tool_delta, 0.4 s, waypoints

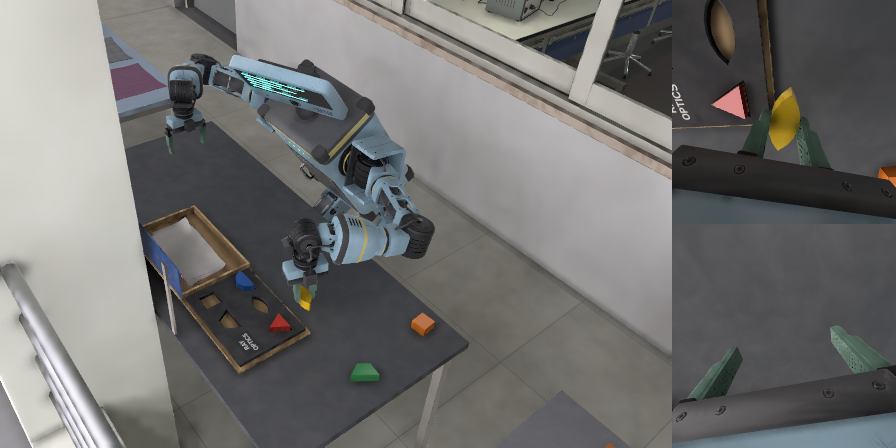R -442 1231 1851, 0 100 -1, 78 0 62, 110. L -9 1253 1184, 1 100 -1, 92 0 39, 32. Base. Camera 2153, 4 64 76, 100 -6 0

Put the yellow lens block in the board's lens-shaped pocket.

R500500500500500500501 L574398509500501469488 B500500500
